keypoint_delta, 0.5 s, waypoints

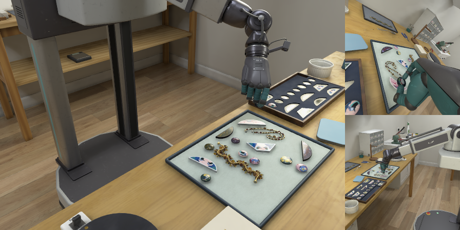R 247 425 732, 0 100 -2, -12 -2 -99, 4, tips 18 30 104, 18 65 106, 7 32 70, -8 29 65, -17 31 57. Base. Camera 1234, 0 53 85, 100 0 0

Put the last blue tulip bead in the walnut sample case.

R557505607497499501501500510t500506497i501493497m500500500r500500498l501500501 B500500500
